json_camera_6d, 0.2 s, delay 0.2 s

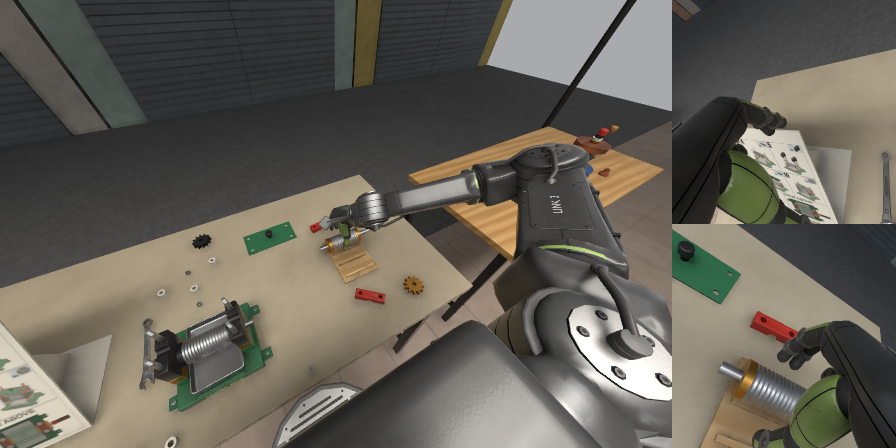R 11 36 681, -6 69 72, -40 -68 62, 70, tips 15 4 124, 24 89 126, 6 89 125, -9 40 66, -21 39 60. L -480 101 268, -1 68 73, 88 35 -31, 96, tips 15 10 123, 24 -103 125, 6 -104 125, -10 -40 66, -21 -40 59. Base. Head -28 47. Camera 1418, 0 -68 -73
{"right": {"position": [0.011, 0.036, 0.681], "rotation": [-0.915, 0.248, -0.318, -0.399, -0.677, 0.618], "gripper": 0.070, "thumb": [0.015, 0.004, 0.124], "index": [0.024, 0.089, 0.126], "middle": [0.006, 0.089, 0.125], "ring": [-0.009, 0.040, 0.066], "little": [-0.021, 0.039, 0.060]}, "left": {"position": [-0.480, 0.101, 0.268], "rotation": [0.468, -0.646, 0.603, 0.884, 0.347, -0.314], "gripper": 0.096, "thumb": [0.015, 0.010, 0.123], "index": [0.024, -0.103, 0.125], "middle": [0.006, -0.104, 0.125], "ring": [-0.010, -0.040, 0.066], "little": [-0.021, -0.040, 0.059]}, "base": [0.000, 0.000, 0.000], "head": [-0.488, 0.820]}

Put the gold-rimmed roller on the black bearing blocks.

{"right": {"position": [0.039, 0.026, 0.708], "rotation": [-0.885, 0.330, -0.329, -0.465, -0.650, 0.601], "gripper": 0.070, "thumb": [0.015, 0.004, 0.125], "index": [0.023, 0.090, 0.126], "middle": [0.006, 0.089, 0.125], "ring": [-0.010, 0.040, 0.066], "little": [-0.021, 0.039, 0.060]}, "left": {"position": [-0.480, 0.101, 0.268], "rotation": [0.468, -0.646, 0.603, 0.884, 0.347, -0.315], "gripper": 0.096, "thumb": [0.015, 0.010, 0.123], "index": [0.023, -0.104, 0.124], "middle": [0.006, -0.105, 0.125], "ring": [-0.010, -0.040, 0.065], "little": [-0.021, -0.040, 0.059]}, "base": [0.000, 0.000, 0.000], "head": [-0.488, 0.820]}
